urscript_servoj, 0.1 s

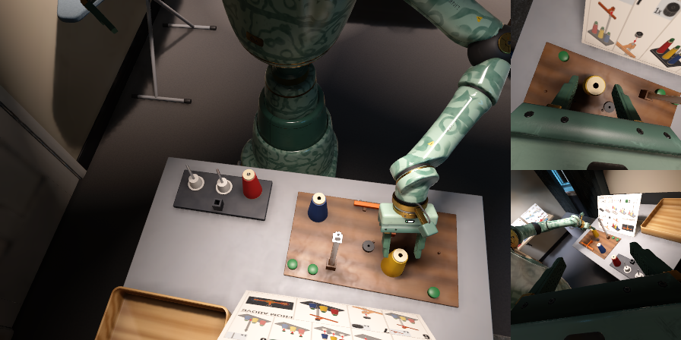R joints 60 46 -37 119 -92 74 -30, 401 -72 516, 7 91 -40, 96 -18 -23, 110. L joints -21 66 1 94 54 -58 -111, 359 600 121, 39 31 -87, 59 -81 -2, 58. Torso joints 463. Base. Camera 719 589 1020, -31 -38 -87, -64 76 -10
servoj([1.0468, 0.8115, -0.6465, 2.0790, -1.6035, 1.2902, -0.5190]) # right
rq_move(0) # right
servoj([-0.3703, 1.1479, 0.0224, 1.6490, 0.9361, -1.0079, -1.9386]) # left
rq_move(120) # left
set_torso([0.463])
set_base([0.000, 0.000, 0.0000])

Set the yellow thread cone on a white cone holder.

servoj([1.0462, 0.8121, -0.6459, 2.0792, -1.6025, 1.2901, -0.5197]) # right
servoj([-0.3024, 1.0984, -0.0443, 1.5885, 0.8896, -0.9745, -1.9695]) # left
set_base([0.000, 0.000, -0.0002])
